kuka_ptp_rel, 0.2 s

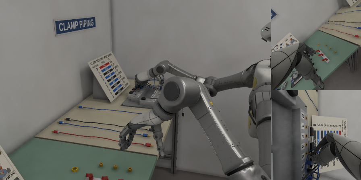R joints 48 38 -6 67 -146 55 127, 865 -381 934, 52 -51 -68, 73 68 5, 0, tips 17 39 133, 18 61 135, 7 49 68, -11 46 60. L joints -12 70 48 135 81 -97 27, 403 529 1052, 0 0 -100, -100 0 0, 104, tips 9 10 133, 25 -112 135, 7 -113 135, -11 -113 131. Torso joints 650. Base. Camera 120 1146 1469, 43 -85 -32, -89 -45 -1

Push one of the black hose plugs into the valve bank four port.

R: PTP_REL {A1 0.35, A2 -0.11, A3 0.00, A4 -0.84, A5 0.14, A6 -0.36, A7 -0.44}
R: GRIP(0.3)
R: SET_thumb({thumb_x -0.5, thumb_y 1.0, thumb_z -0.5})
R: SET_index({index_x 0.8, index_y -1.5, index_z -1.3})
